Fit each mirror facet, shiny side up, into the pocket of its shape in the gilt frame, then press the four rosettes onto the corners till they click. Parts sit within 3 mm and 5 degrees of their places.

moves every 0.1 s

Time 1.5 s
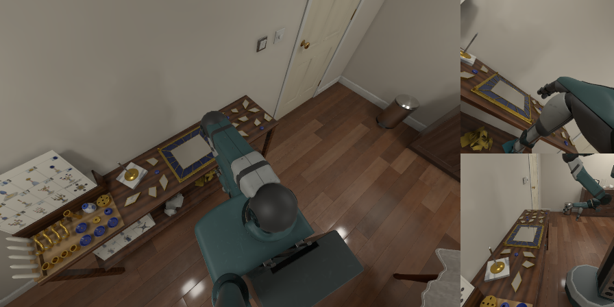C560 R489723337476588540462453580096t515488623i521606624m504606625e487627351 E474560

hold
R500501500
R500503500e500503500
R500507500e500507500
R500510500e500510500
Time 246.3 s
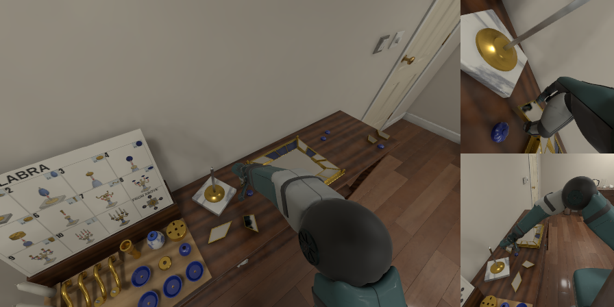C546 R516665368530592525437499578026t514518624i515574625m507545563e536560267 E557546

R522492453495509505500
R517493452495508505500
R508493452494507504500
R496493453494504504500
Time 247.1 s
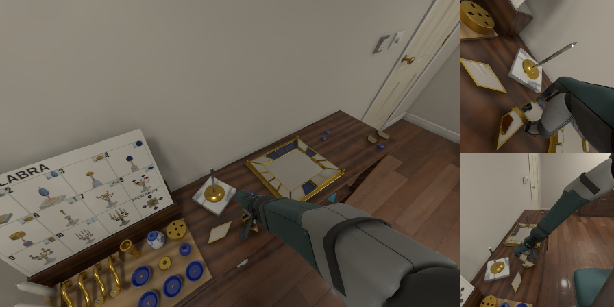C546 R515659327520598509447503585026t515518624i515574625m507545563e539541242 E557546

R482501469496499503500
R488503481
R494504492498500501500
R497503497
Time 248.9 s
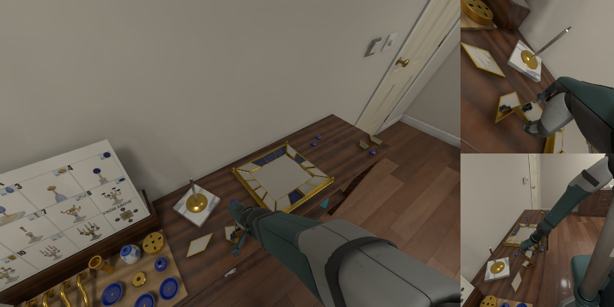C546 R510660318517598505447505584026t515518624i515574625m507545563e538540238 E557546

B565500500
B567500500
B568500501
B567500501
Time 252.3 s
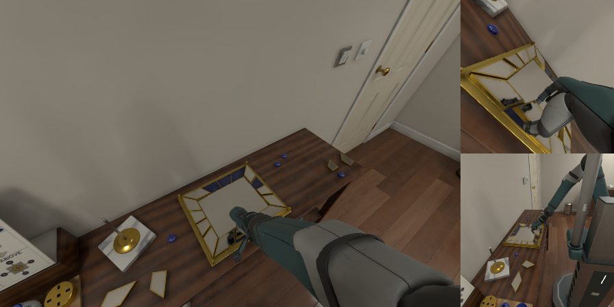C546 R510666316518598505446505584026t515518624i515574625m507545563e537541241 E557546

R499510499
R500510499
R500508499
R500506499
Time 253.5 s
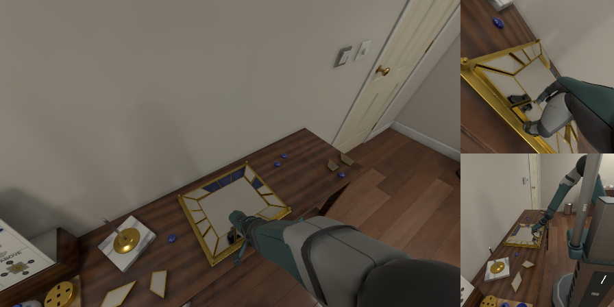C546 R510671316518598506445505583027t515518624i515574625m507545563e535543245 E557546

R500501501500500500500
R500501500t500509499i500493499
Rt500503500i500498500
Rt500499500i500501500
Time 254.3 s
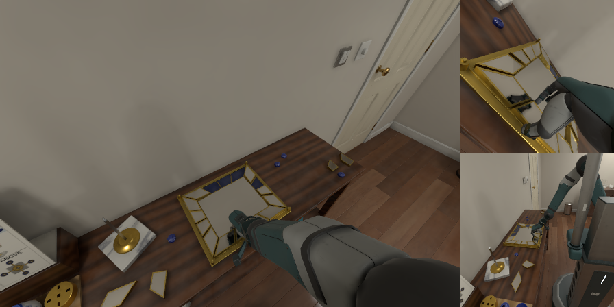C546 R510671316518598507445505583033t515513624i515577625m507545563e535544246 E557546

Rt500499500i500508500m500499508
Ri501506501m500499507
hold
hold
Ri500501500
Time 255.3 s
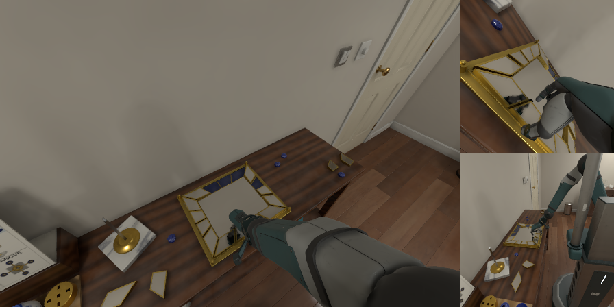C546 R511668316518598506445505583038t515511624i516585626m506543574e536543244 E557546

R510481507500505501500i499500500
R519485513499510503500
R528492518500514504500i500499500
R535498522500516505500
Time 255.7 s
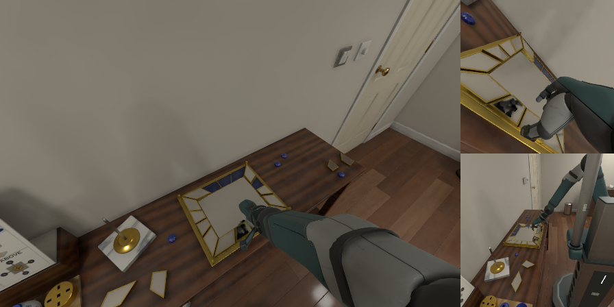C546 R519663322514599503459503591039t515510624i515584625m506543574e539541242 E557546

R539500525500518505500
R540501526501518506500
R541501526502518506500
R543501526501518506500
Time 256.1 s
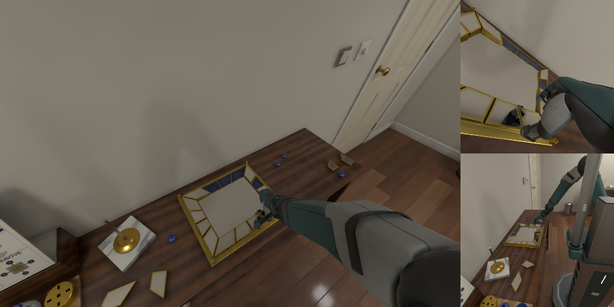C546 R535664333505600501485499599039t515510624i515584625m506543574e544543247 E557546

R544501526501518506500
R544501526502518506500
R545501527503517506500
R546501527503517506500
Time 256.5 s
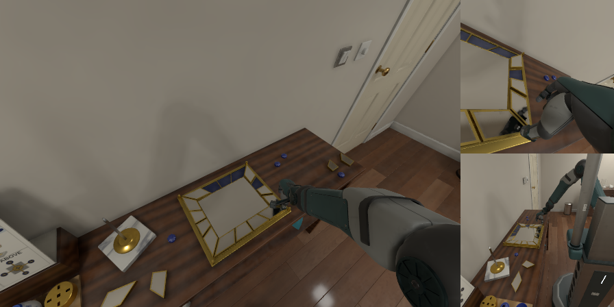C546 R553664345497600503512497599039t515510624i515584625m506543574e551547254 E557546

R547501528503518506500
R548501528503518507500
R549502528503517506500
R549502528504516506500
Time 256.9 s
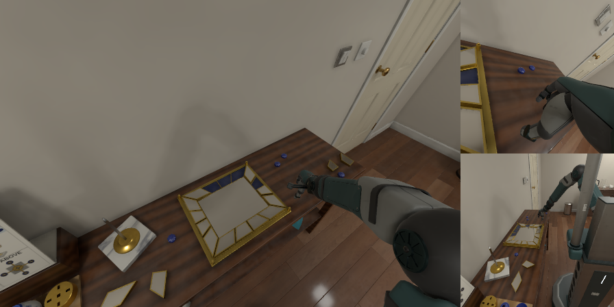C546 R570665356489599508534496594039t515510624i515584625m506543574e558553261 E557546

R548502528504516506500
R548501528504516507500
R548501528505516507500
R548502529505515506500
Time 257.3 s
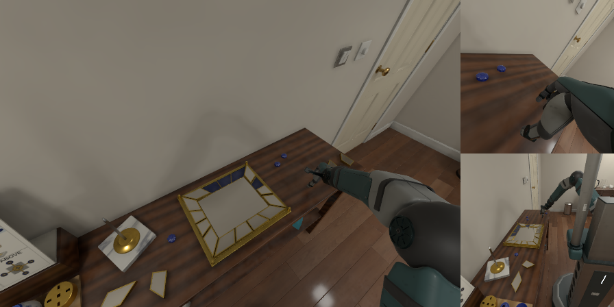C546 R592665370481596518559496581039t515510624i515584625m506543574e567561267 E557546

R548502528505514506500
R548502528505515506500
R548502528506514507500
R547502528506514506500
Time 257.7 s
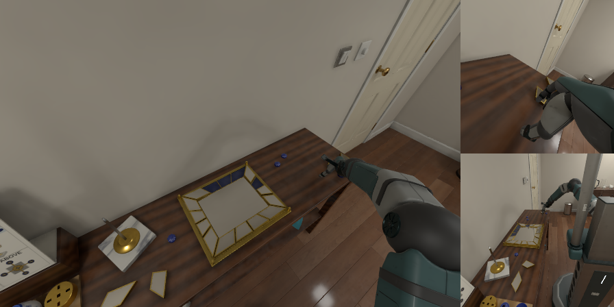C546 R612666383476593529575498566039t515510624i515584625m506543574e575574274 E557546

R546502527506513506500
R540504523505511505500
R531506518504508504500
R519506511503505502500
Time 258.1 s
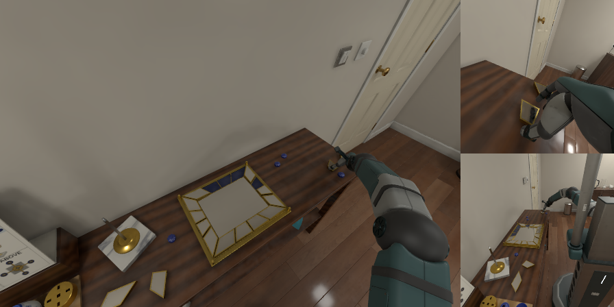C546 R626667392474589537583501556039t515510624i515584625m506543574e582589279 E557546

R508505505
R503503502501501500500
hold
hold
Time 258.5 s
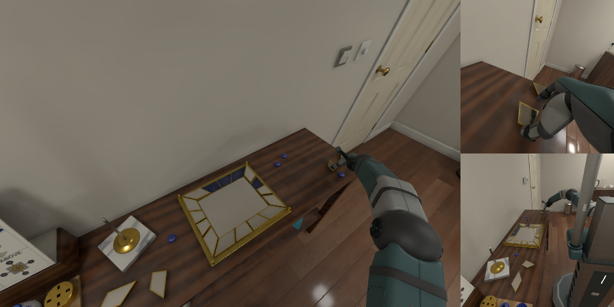C546 R628669393475588539584500554039t515510624i515584625m506543574e583593280 E557546

hold
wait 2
R498503502
R497506504500499500500
R497510504
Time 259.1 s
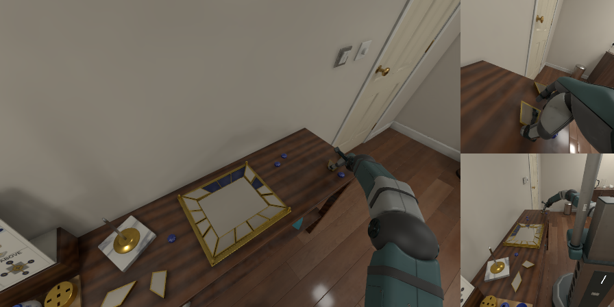C546 R628671394474588539584500554039t515510624i515584625m506543574e583594280 E557546

R497512503t500505500i500495500
R498510501
R500507500i500495500
Rt500504500i500495500
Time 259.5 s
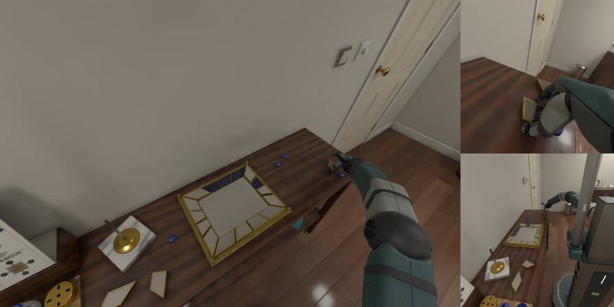C546 R627675395474588539584500554032t515514624i515579626m506543574e583597281 E557546

R500501500i500495500
Rt500503500i500495500
Rt500504500i500495500
Ri500499500
Rt500502500i500497500
Rt501506499i501493499m501500498
Rt501509499i501489498m501500497
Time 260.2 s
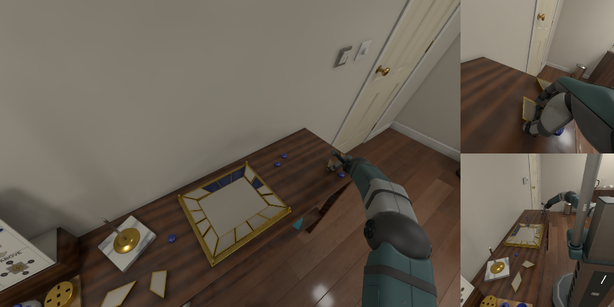C546 R627675395474588539584500554027t515517624i515575626m506543574e583598281 E557546

R498500500502501501500t501510499i501489498
R496500500504503502500t501511499i501488498m500500497
R493500500507505504500t501511498m500500497
R491501500510507505500m500500497
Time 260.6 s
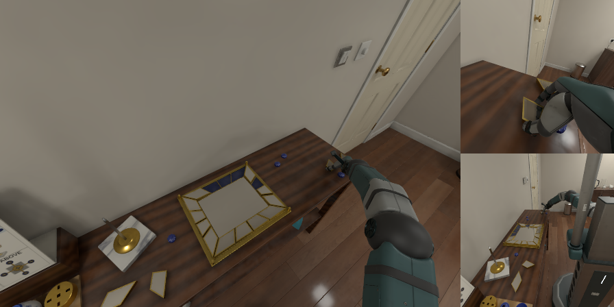C546 R626675395474586544585500552026t515518625i515574625m507543570e583595281 E557546

R492502499512508506500m500500497
R493503499514509507500
R495502498514509507500m500500497
R497500498514508507500
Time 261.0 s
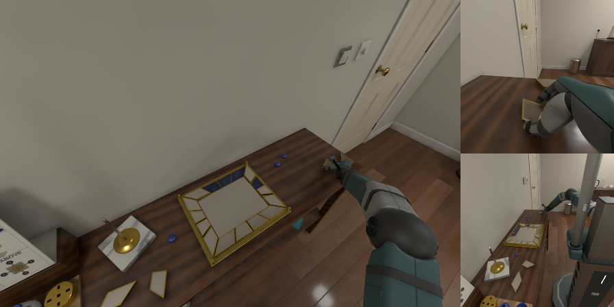C546 R622675396473572564592500540025t515518624i515574625m507543567e581592281 E557546

R499495498512506505500m500500497
R498490499509504504500
R494483503504501502500
R488477508499498500500m500501499
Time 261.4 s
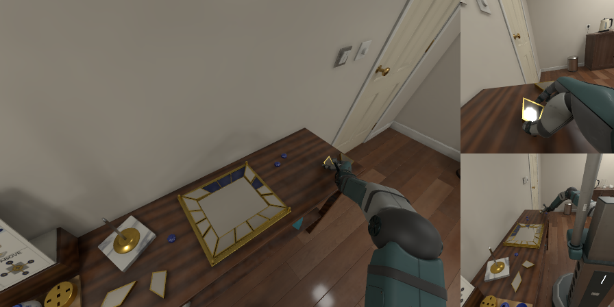C546 R621670396473561575594500534025t515518624i515574625m507543564e580589280 E557546

R478477514494494498500
R469479521491491497500
R463483525489490497500
R461486525488489497500
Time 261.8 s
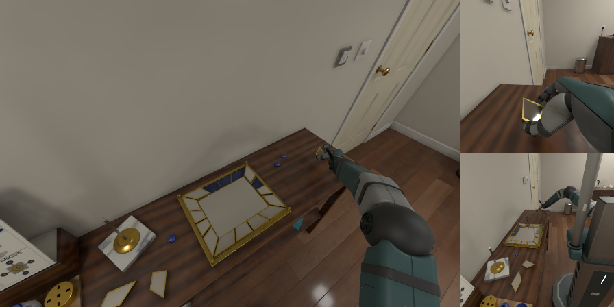C546 R611663403468568566590501543026t515518624i515574625m507544563e575587281 E557546

R466490521489490497500
R475494516492493498500
R485500510496496499500
R493502504
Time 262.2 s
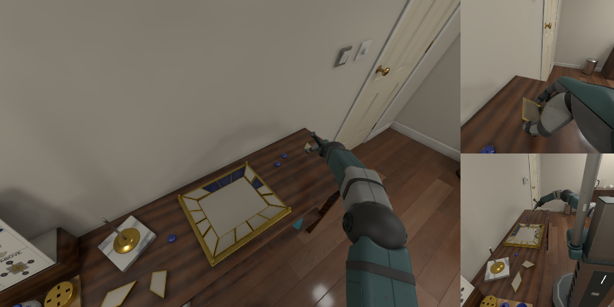C546 R598660410463578550584505554026t515518624i515574625m507544563e571594285 E557546

R497501501500499500500
hold
hold
hold
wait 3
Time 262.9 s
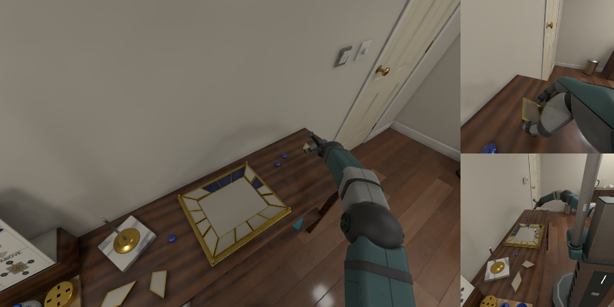C546 R597660411463578550584505554026t515518624i515574625m507544563e571594285 E557546

B498500500
B490500500
B478500500
B466500500
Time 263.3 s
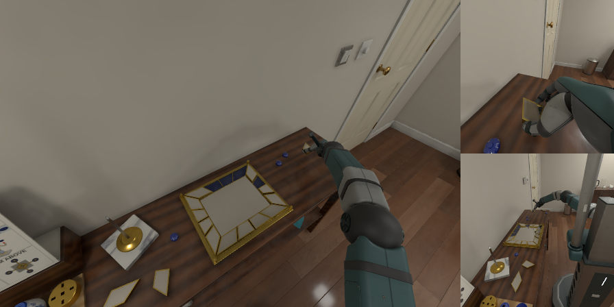C546 R597661411463578550584506554026t515518624i515574625m507544563e570594285 E557546

B456500499
B448500499
B442500499
B437500499
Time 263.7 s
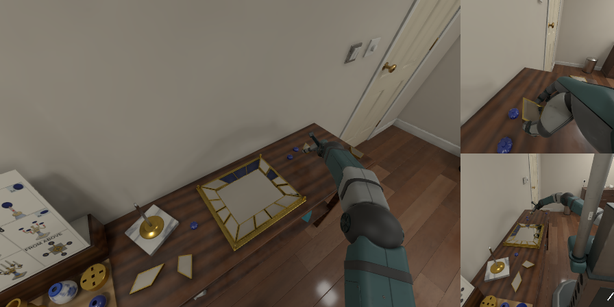C546 R597660411463578550584505554026t515518624i515574625m507544563e571594285 E557546

R500500500500500500500 B434500499
B433500499
B435500499
R501500499 B439500499
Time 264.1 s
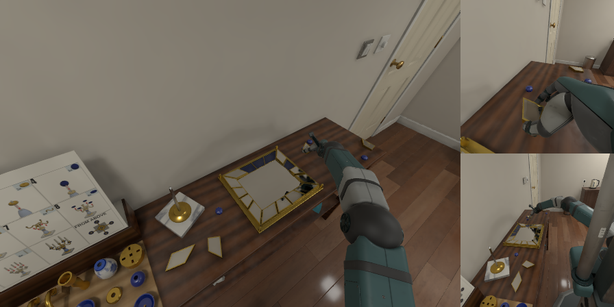C546 R597661411463578550584505554026t515518624i515574625m507544563e571594285 E557546

B445500499
B453500499
B462500499
B473500499
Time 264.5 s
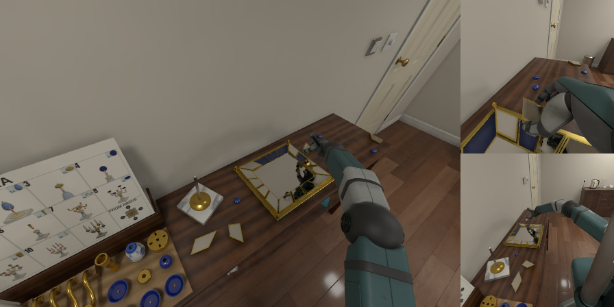C546 R597660411463578550584505554026t515518624i515574625m507544563e571594285 E557546

B484500500
hold
Rt500511499m500501499
hold
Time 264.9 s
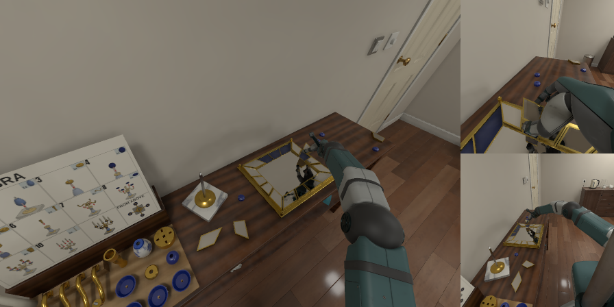C546 R597661411463578550584505554026t515518624i515574625m507544563e571594285 E557546

hold
hold
hold
R500504500
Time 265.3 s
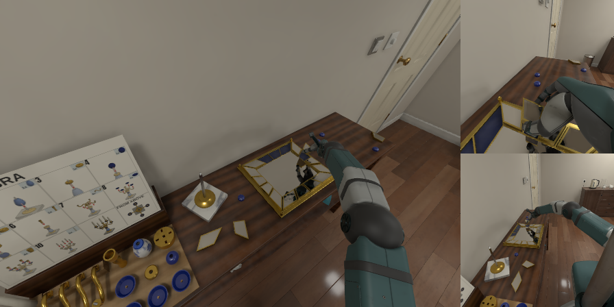C546 R597661411463578550584505554027t515518624i515573625m507545562e571594285 E557546

R500508500
R500511501
R500509501
R500505500
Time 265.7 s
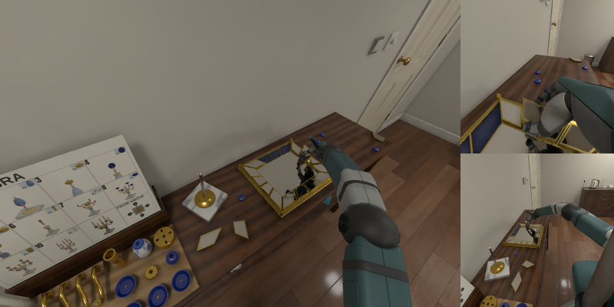C546 R597664411463578550584505554027t515518624i515573625m507545562e571597286 E557546

hold
hold
R500500500
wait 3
R500504499
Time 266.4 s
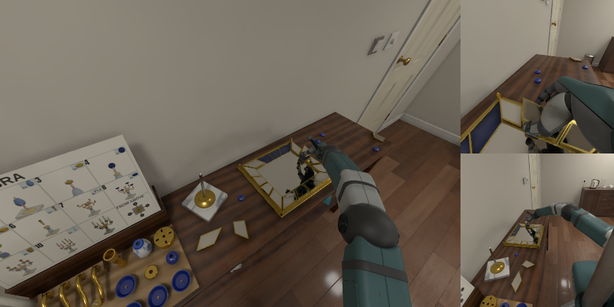C546 R597665411463578550584505554027t515518624i515573625m507545562e571597286 E557546

R500508499499501501500
R500511500
R500511500
R499509500
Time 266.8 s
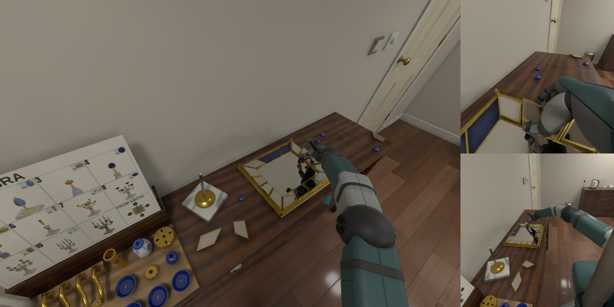C546 R597669411462578549584507554027t514518624i515573625m507545562e571600286 E557546

R499506500
R499504500
R499503500
R500502500
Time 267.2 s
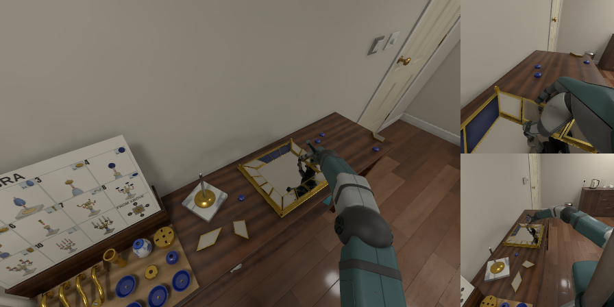C546 R596671411462578550584507554026t514518624i515573625m507545562e571601287 E557546

R502501500
R502501499
R502500499
R502500499
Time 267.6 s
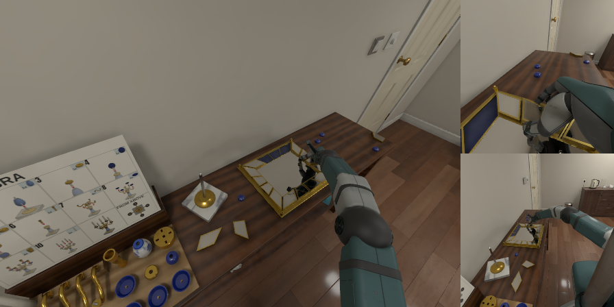C546 R597672411462578550584507554027t514518625i516573625m507545562e571601287 E557546

R502500499
R501500500
R500500500t501509499i501492499
Rt500503500i500498500
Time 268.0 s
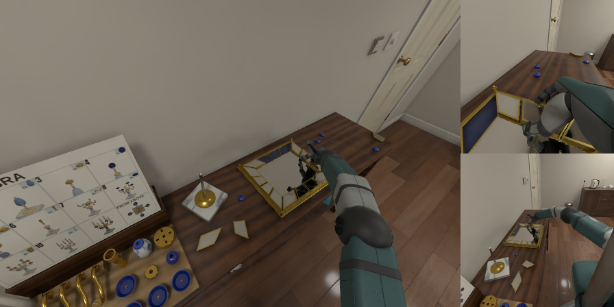C546 R597672411462578550584507554027t515517625i516573625m507545562e571602287 E557546

Rt500499500i500501500
Rt500497500i500503500
Rt500495500i500505500
Rt500494500i500508500m500499505
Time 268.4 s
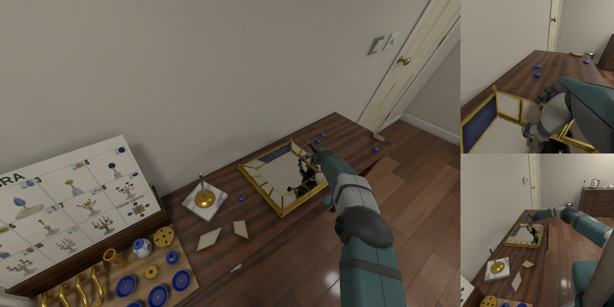C546 R597672411462578550584507554032t514514625i516576626m507545562e571602287 E557546

Rt501496500i500506500m500498507
Rt501499500m500499508
Rt501501500m500500506
Rm500500505
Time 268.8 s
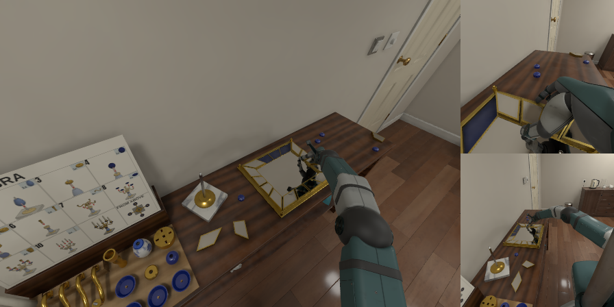C546 R597672411462578550584507554037t515511625i516582626m507544571e571602287 E557546

hold
R500500500
hold
R500499500m500500501
R500495500
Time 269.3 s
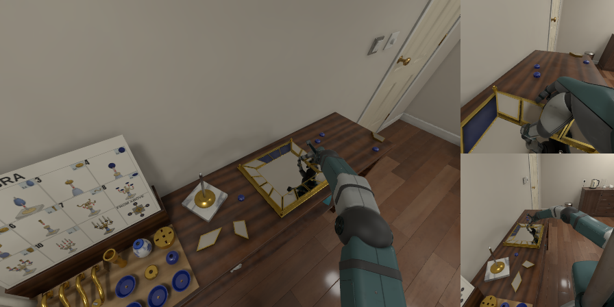C546 R597672411462578550584507554036t516511625i516582626m507543574e571602287 E557546

R499489499t500498500i500502500
R495483495500499499500
R489480490499497499500
R478485481498495497500
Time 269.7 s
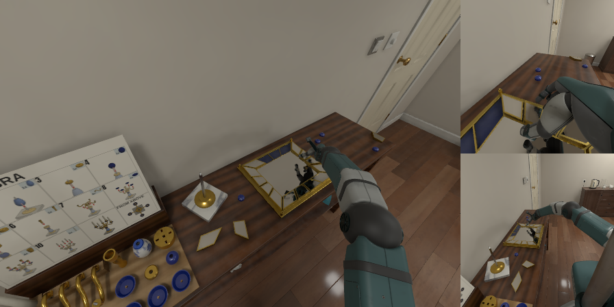C546 R594665408462579548583506556038t515510625i516584626m507543574e570594285 E557546

R469492473497493496500
R463496467497491495500
R459499465496490495500
R458500464496489495500
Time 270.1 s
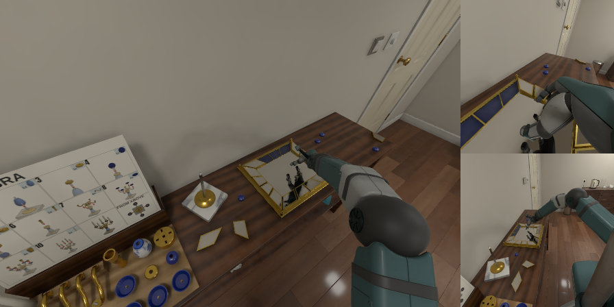C546 R580664395462583541576503565039t515510625i516584626m507543574e564576279 E557546

R457501465496489495500
R457501465497489495500
R457500465497488495500
R457500465496488495500
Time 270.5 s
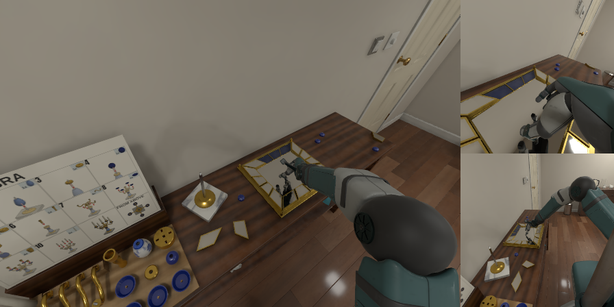C546 R561664377464588530563500578039t515510625i516584626m507543574e557564271 E557546

R456500465496487495500
R456501465497487495500
R456501465497487495500
R456501465497486495500
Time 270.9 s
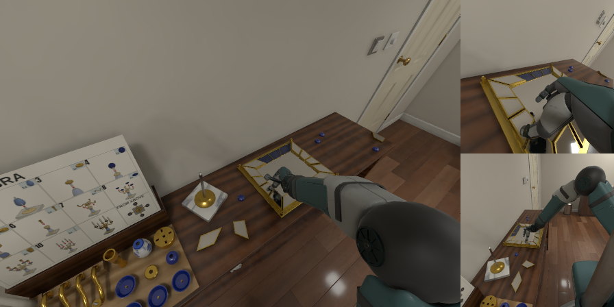C546 R545664364466592521549499587039t515510625i516584626m507543574e550555264 E557546

R456501465497486494500
R456500465498485495500
R455500465498485495500
R455501464498484495500
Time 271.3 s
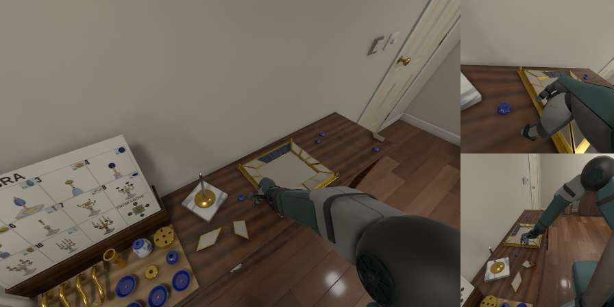C546 R526665346471595510527498596039t515510625i516584626m507543574e544550257 E557546

R455501464498484495500
R455500464498484495500
R455500464499483495500
R455501464499482495500
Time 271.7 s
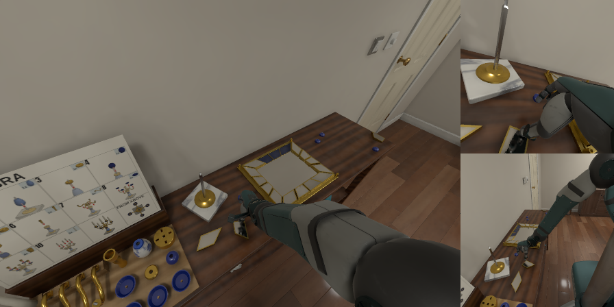C546 R508665331477597503502498600039t515510625i516584626m507543574e538546250 E557546

R455501464499482495500
R455501464499482495500
R457501464499482495500
R462503469500484496500
